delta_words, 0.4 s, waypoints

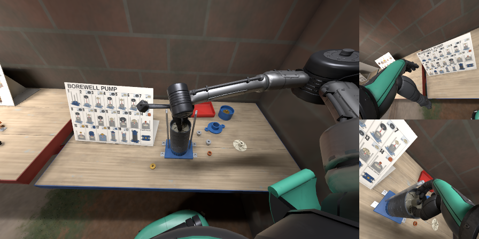R 16 366 328, 12 99 -1, 1 1 100, 36, tips 15 21 124, 24 72 125, 6 72 126, -10 40 66, -22 39 59. L -361 100 186, 0 100 0, 34 0 -94, 96, tips 15 12 123, 21 -106 124, 4 -106 125, -13 -107 122, -28 -104 102. Base. Head -20 40. Camera 1309, 3 72 69, 100 -4 0

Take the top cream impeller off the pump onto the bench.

R right 0 tipaway 0 close 14t500509500i500492500m500490499l500500500 L up 1 near 1 tipaway 0 B499500500 E501499
